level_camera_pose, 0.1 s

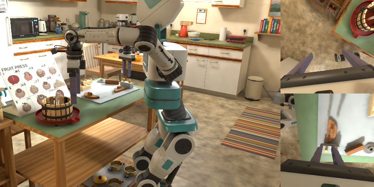R -84 505 2032, 0 100 0, -78 0 63, 36. L -268 386 1139, 0 100 0, -11 0 99, 128. Base. Camera 630, 1 30 95, 100 -4 0
R479626758500600500422500563036 L433597535500600500489500599128 B500500500

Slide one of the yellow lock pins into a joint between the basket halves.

R484630764500600500421500561036
